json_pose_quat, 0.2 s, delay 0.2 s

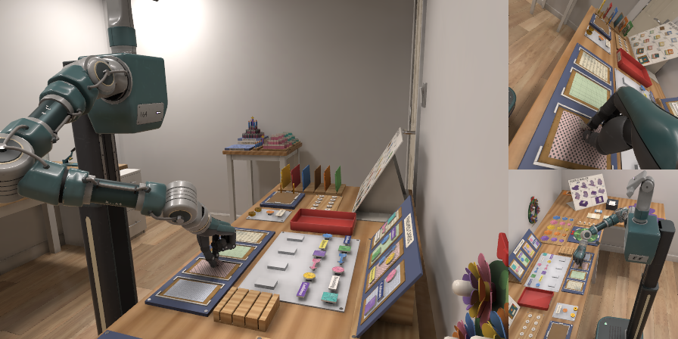R 377 -170 18, 2 9 -100, 23 97 9, 0, tips 15 36 124, 17 48 125, 6 44 70, -10 41 62, -21 40 56. Base. Camera 740 -919 420, -31 93 -21, 95 31 -4
{"arm": {"position": [0.377, -0.170, 0.018], "rotation": [0.004, 0.117, 0.992, 0.045], "gripper": 0.000, "thumb": [0.015, 0.036, 0.124], "index": [0.017, 0.048, 0.125], "middle": [0.006, 0.044, 0.070], "ring": [-0.010, 0.041, 0.062], "little": [-0.021, 0.040, 0.056]}, "base": [0.000, 0.000, 0.000]}

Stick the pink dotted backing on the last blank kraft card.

{"arm": {"position": [0.377, -0.170, 0.014], "rotation": [0.003, 0.116, 0.992, 0.043], "index": [0.017, 0.049, 0.125], "ring": [-0.010, 0.041, 0.061]}}
